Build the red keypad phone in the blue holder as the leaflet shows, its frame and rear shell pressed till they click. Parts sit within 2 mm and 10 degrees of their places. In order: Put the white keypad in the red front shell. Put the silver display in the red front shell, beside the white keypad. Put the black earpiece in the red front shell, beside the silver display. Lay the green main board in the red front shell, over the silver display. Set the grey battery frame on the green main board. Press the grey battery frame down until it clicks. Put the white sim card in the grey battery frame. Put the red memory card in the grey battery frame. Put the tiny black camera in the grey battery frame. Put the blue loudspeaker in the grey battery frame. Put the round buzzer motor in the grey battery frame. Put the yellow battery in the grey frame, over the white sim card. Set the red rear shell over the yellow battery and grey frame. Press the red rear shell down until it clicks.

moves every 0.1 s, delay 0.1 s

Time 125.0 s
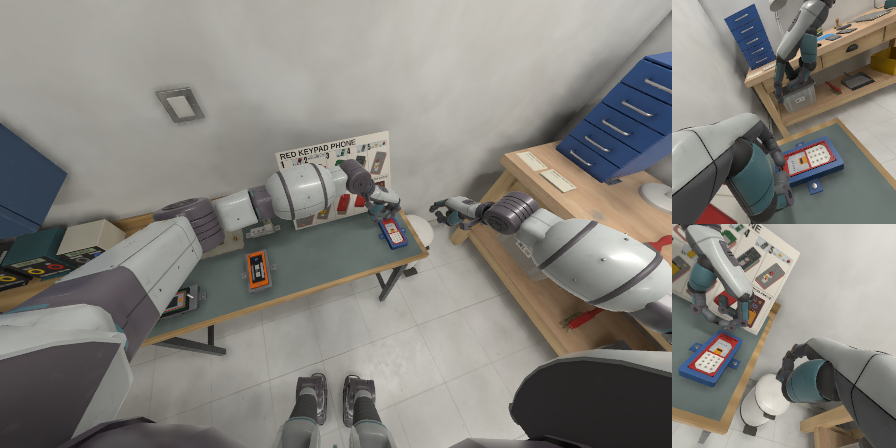C556 R596665358500600500485500599000t544596617i540636649m507550580e659592235 L545674373505599486409499458000t524457633i527427635m509445588e418608318 E502556

L509519505501501500500
L503514502
L499507501
L499503500
hold
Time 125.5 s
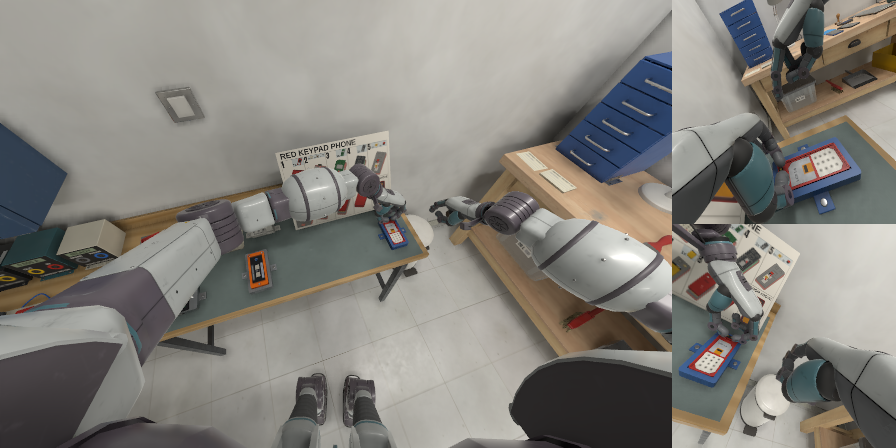C556 R596665358500600500485500599000t544596617i540636649m507550580e659592235 L551682376505599487409499459000t524457633i527427635m509445588e426611318 E502556

hold
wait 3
L500502500500501499500
L500505500500502499500
L499506500
L500505500
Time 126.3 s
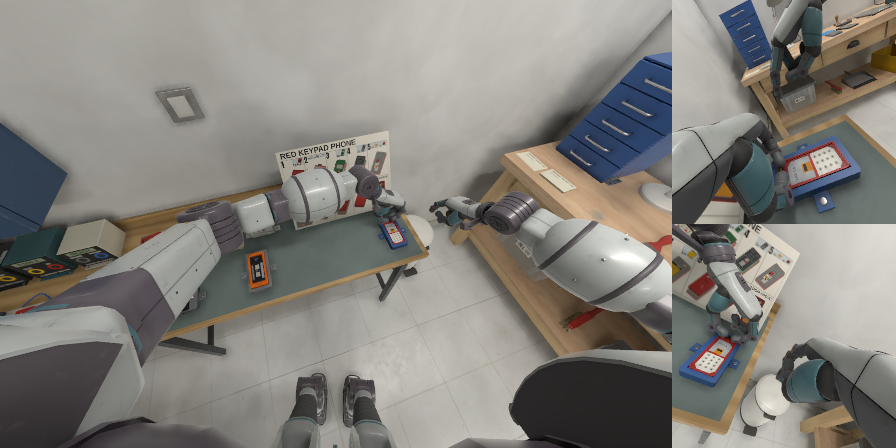C556 R596665358500600500485500599000t544596617i540636649m507550580e659592235 L551683376506599487408500460000t524457633i527427635m509445588e426611318 E502556

hold
hold
hold
L500500499
Li500501500
Lt500499500
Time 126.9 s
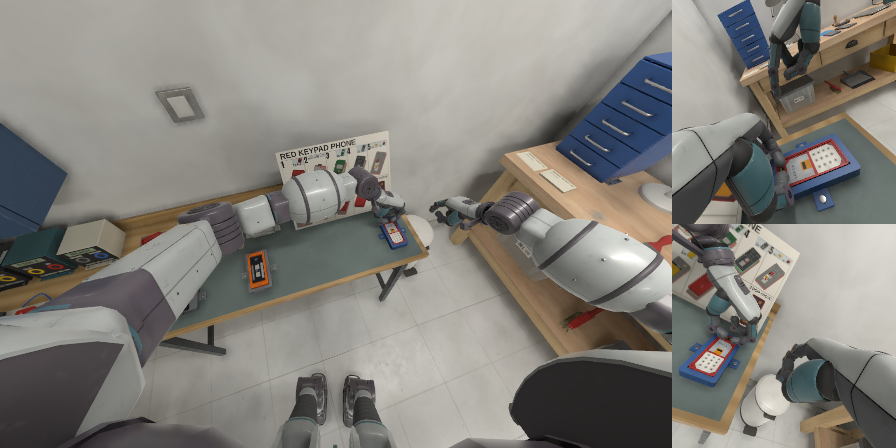C556 R596665358500600500485500599000t544596617i540636649m507550580e659592235 L551684376506599487408500460000t524457633i527427635m509445588e426612318 E502556

Lt500501500i500499500
hold
Lt500502500i500498500
Lt500503500i499497500m500500502
Lm500500503
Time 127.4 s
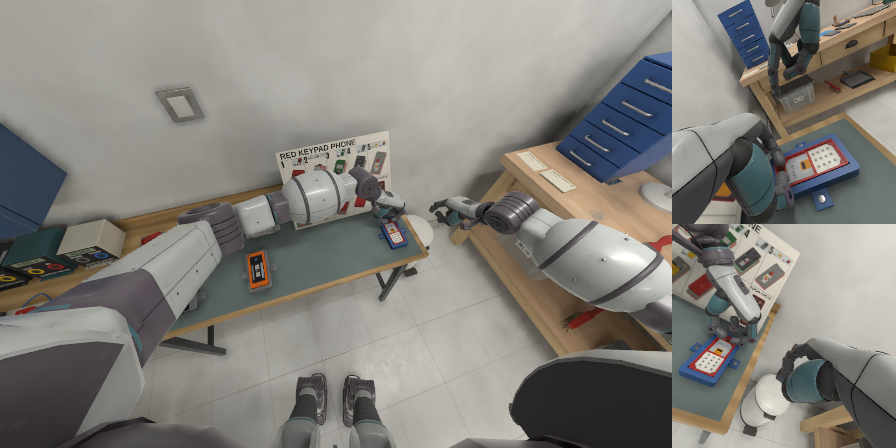C556 R596665358500600500485500599000t544596617i540636649m507550580e659592235 L551684376506599487408500460002t524458633i527426635m509445588e426612318 E502556

Lm500500504
hold
hold
L499493499
L497485498m500500501
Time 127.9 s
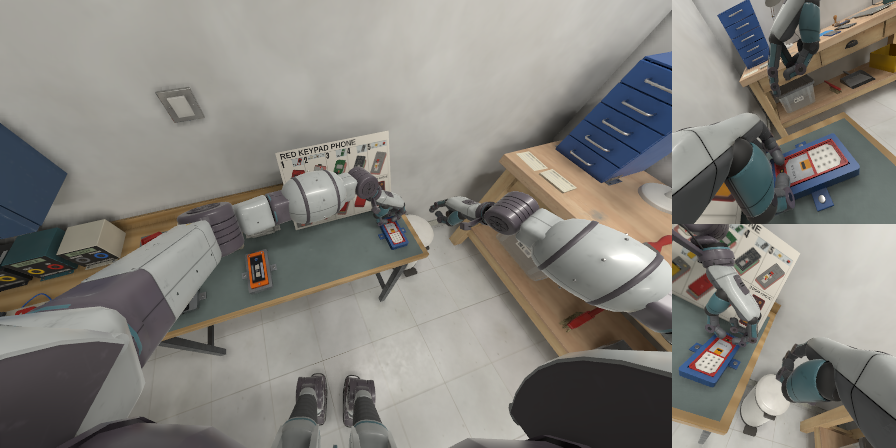C556 R596665358500600500485500599000t544596617i540636649m507550580e659592235 L551684376506599487408500460006t524460633i526423636m509446592e426612318 E502556

L488478495e481489504
L477477489500502501500t500501500i500499500e470488501
L464481482501505503500t500504500i499495500e461489497
L455487476502508504500t500508501i499492500e456489493
L450491474502512506500t501510501i499490500
